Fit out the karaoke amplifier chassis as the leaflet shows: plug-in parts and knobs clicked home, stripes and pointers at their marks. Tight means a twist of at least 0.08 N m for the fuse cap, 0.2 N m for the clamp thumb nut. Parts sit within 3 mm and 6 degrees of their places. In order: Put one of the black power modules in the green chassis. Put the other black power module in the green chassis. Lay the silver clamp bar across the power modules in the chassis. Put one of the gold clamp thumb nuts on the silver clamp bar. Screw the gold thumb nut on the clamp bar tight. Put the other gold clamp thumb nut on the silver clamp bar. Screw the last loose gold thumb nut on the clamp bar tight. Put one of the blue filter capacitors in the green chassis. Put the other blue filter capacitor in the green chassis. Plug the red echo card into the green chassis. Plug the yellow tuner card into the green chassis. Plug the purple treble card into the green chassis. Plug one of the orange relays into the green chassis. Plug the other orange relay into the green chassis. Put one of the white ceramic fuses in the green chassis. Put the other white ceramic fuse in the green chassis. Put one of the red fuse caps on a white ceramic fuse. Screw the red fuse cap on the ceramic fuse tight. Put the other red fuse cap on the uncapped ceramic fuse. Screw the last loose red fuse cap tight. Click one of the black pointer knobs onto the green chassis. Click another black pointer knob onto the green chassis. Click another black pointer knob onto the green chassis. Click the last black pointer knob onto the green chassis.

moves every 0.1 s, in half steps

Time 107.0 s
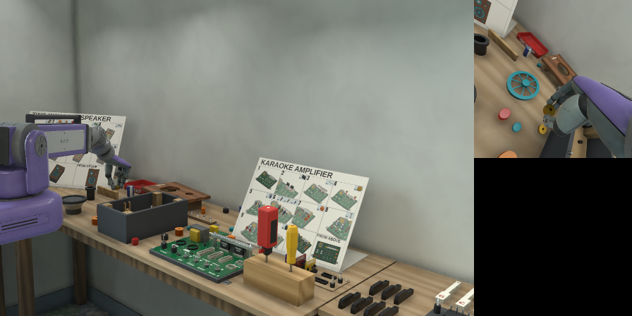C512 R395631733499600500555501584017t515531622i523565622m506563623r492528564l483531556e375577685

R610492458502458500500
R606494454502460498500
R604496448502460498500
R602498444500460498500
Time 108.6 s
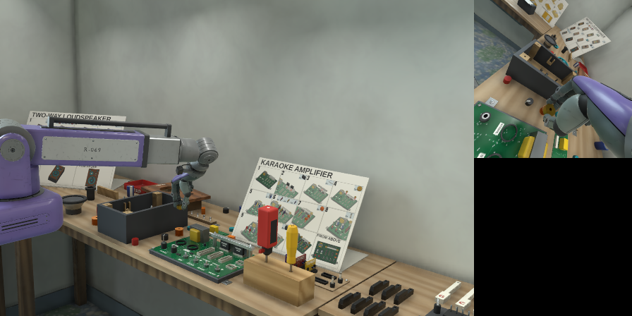C512 R461629672500600502432499574017t515531622i524565623m506562623r492528564l483531556e457577642

R594502435496440500500
R600502442496442500500
R598510445496442500500
R594522449496444500500
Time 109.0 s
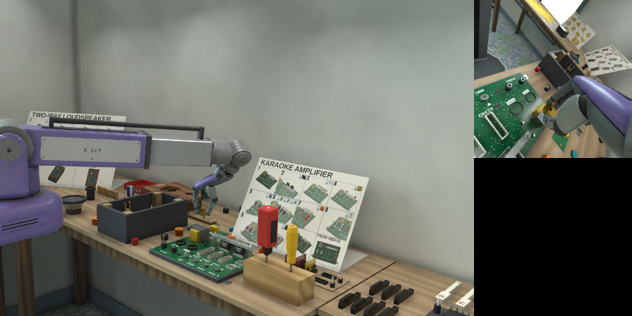C512 R480631660499600502409498541017t515531622i524565623m506562623r492528564l483531556e482578641

R573536461496454498500
R543548478496470498500
R514544491496486498500
R500526498
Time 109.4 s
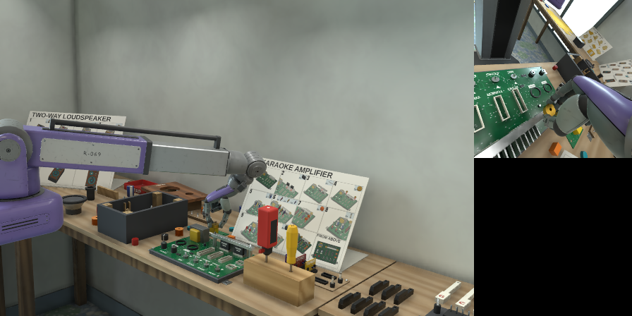C512 R488639656499600501403499524017t515531622i524564623m506562623r492528564l483531556e493585643

R498508500498498498500
R498502500t500508497i499496499m500495497
hold
Rm500495498
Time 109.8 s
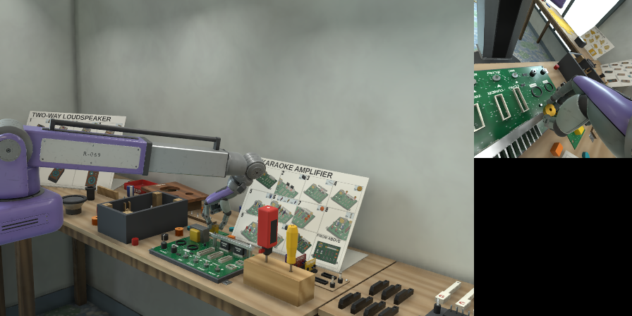C512 R488640656500600500403500523018t515531622i524564623m506562622r492528564l483531556e493586643

R500498500
hold
hold
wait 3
R498498498
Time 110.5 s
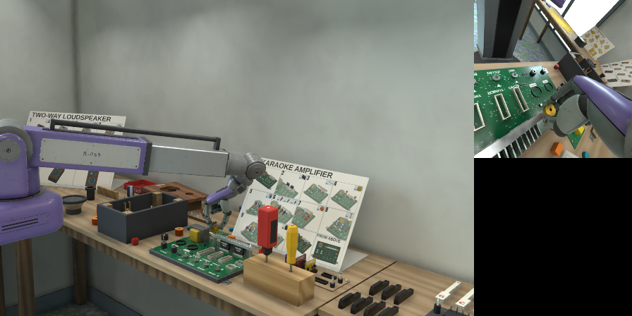C512 R488640656500600500403500523018t515531621i524565623m506563622r492528564l483531556e493586643

R496498498
hold
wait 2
R498500500
R496502502500500502500
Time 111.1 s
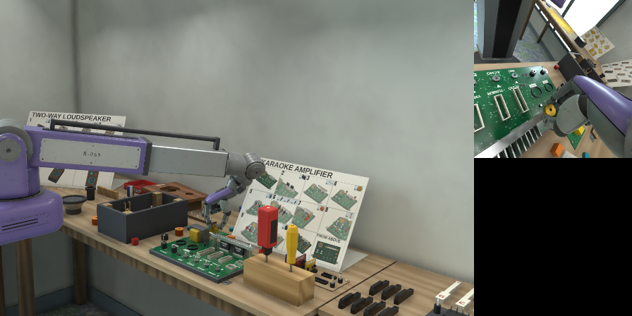C512 R488640656500600500403500523018t515531621i524565623m506563622r492528564l483531556e493586643

R496504502
R498504500
R500508498
R500510498
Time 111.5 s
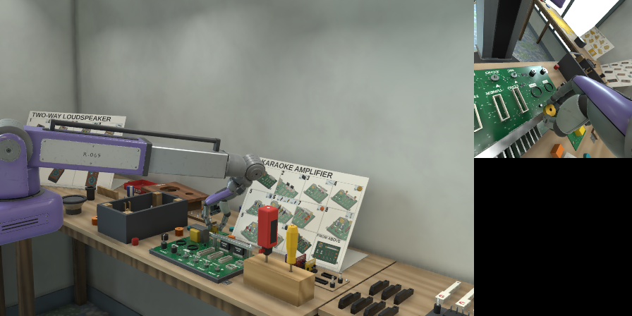C512 R487642656499600500403499523018t515531621i524565623m506563622r492528564l483531556e493588644

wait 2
Rt501511497m500494498
Rt501510497i500498499m500495498
Rt501512497i500497500
R498498498500504500500t501514496i499496499m500494497
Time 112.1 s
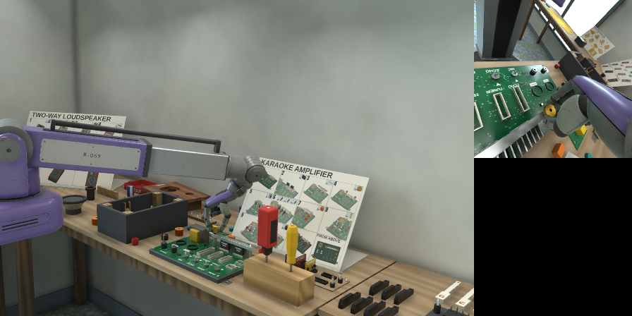C512 R488643656499600500403499523018t514530622i524564623m506562622r492528564l483531556e493589644

R498498498500514500500t501515495i499495499m500493497
R498498498500532500500
R498498498500554498500t502514495
R498498496500576498500t503514495
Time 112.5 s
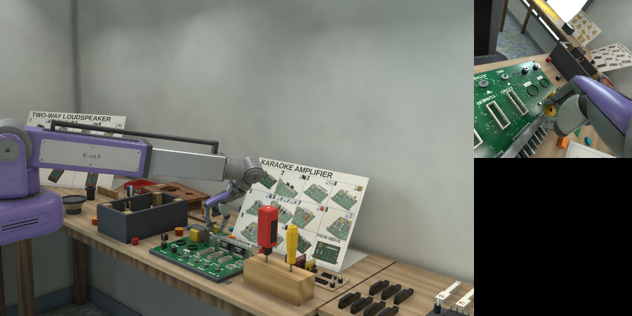C512 R488643656500600499412500548017t514530622i524563622m506562622r492528564l483531556e492589639

R498498496502594500500
R496498496502604500500
R496498496502608498500
R496498496500610498500
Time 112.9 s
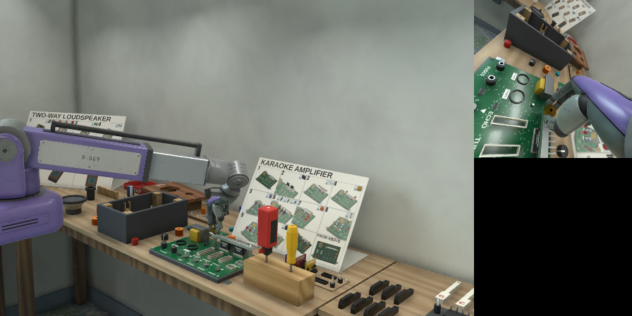C512 R488643656499600500456500590018t513530621i524563622m506562622r492528564l483531556e480588625

R496498496500610498500
R496498496502610498500t505514496
R494498496502610498500
R494500496500610498500
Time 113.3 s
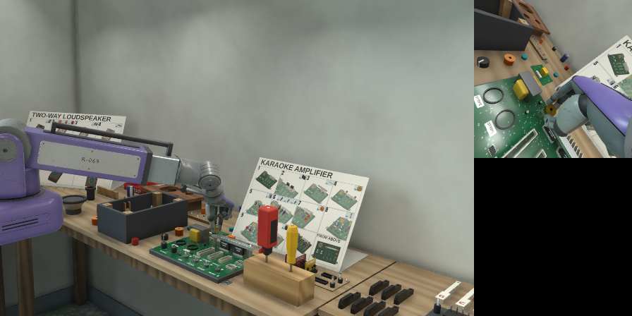C512 R488643656499600500530500595018t514532621i524565623m506563622r492528564l483531556e460588620

R494500498500610498500
R494498500500600498500t503511496i499492498m500490496
R494498500500580498500
R496498500500554498500
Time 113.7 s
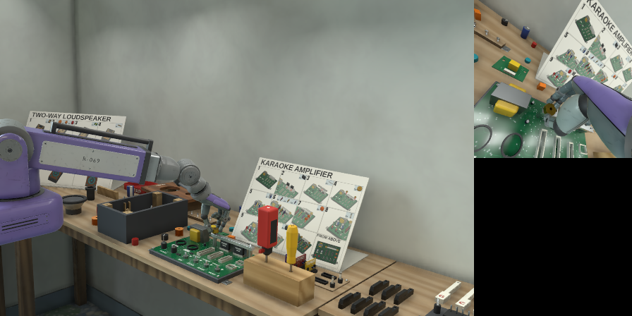C512 R487643656500600501586500551017t515532621i524566623m506564623r492528564l483531556e444587626

R496498500500526498500
hold
hold
R498500500t502508498i499494499m499492497
R498500502498498502500t501503499i500498500m500497499r500500499
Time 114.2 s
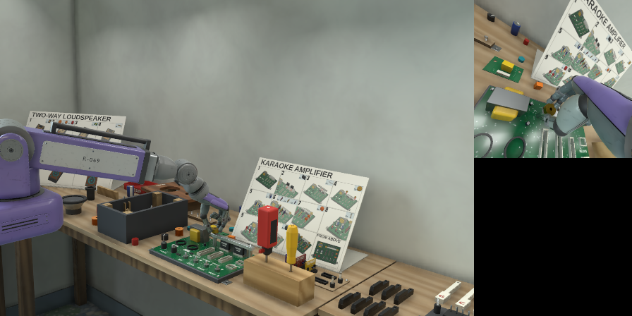C512 R487643656501600501589499546018t515532621i524565623m506564622r492528564l483531556e442587628

R498500502498494502500t500499500i500501500m500501500r500500499
R500500502500488500500r499500500
R498500500502468500500i500501500m500501500r499500500
R498500500500444500500t500499500i500501500m500501500r500500499
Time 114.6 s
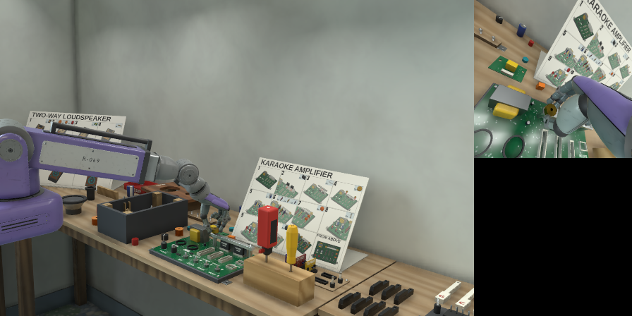C512 R487643656500600500584500555021t515530622i524567623m506566623r492528565l483531556e444587627

R500498500500418500500t500497500i500503500m500503500r501500500
R500498500500400500500i500503500m501503500
R500498498502390500500i500502500m501502499
R500498498502388502500t500498500m500502500r499500503l500500505
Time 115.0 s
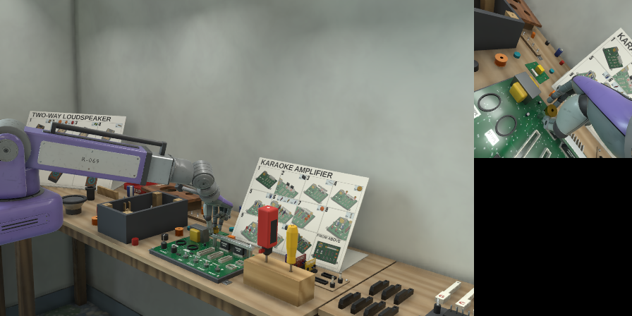C512 R487643656500600499543501590026t515528622i524570623m506569623r493528565l483531556e457588621

R502498498502388502500t500498500m500501500
R502498498500388502500i499500500r499502508l499500509
R502500498500386502500r500501506l500500505
R500500498498388502500t501499500r500501505l500500506
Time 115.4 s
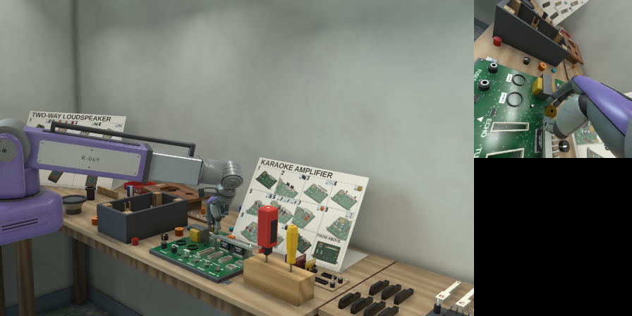C512 R487643656501600500458500591029t514526622i524570623m507570623r492530573l482531564e478588625

R500498498498386502500r500501503l500500505
R500498498498390502500r500501503
R502498500498408502500l500501502
R502498500498430502500r500501502l500501502
